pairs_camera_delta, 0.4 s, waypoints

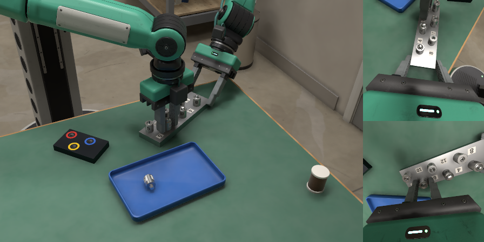R -31 4 894, -2 78 62, 73 -41 55, 27. L 44 -62 1003, -44 90 -1, -81 -39 45, 60. Camera 594, 2 -78 -62

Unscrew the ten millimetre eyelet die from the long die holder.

R: position x=-1 y=+0 z=+0 rotation rx=-1.1 ry=+40.8 rz=+32.5 | L: position x=+0 y=+0 z=+0 rotation rx=+0.2 ry=-0.1 rz=+0.2 grip=-10
